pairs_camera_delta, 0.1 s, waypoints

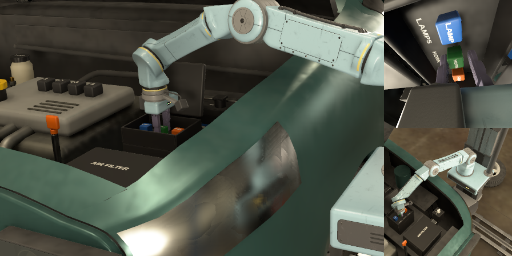R -87 7 1674, 7 94 33, 49 -32 81, 35. Base. Camera 724, -6 -94 -34

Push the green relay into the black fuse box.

position x=+1 y=-40 z=-16 rotation rx=-0.3 ry=-0.6 rz=+0.3 | base forward=+0 left=+0 turn_left=+0.0
